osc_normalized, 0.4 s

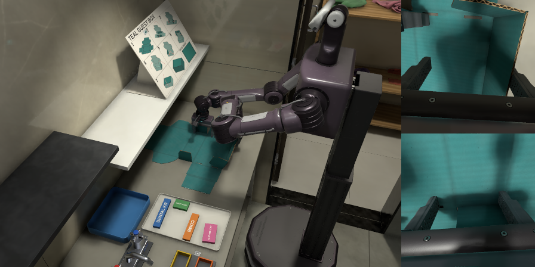R 588 -109 15, 1 -7 -100, 100 4 0, 90. L 438 -51 64, 23 -14 -96, -97 -2 -22, 110. Base. Camera 52 1225 1276, 29 -69 -66, -93 -37 -2

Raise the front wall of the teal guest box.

[0.000, 0.000, 0.000, 0.000, 0.000, 0.000, -0.67, 0.111, 0.003, -0.102, 0.000, 0.242, -0.003, -1.00, 0.000, 0.000, 0.000]
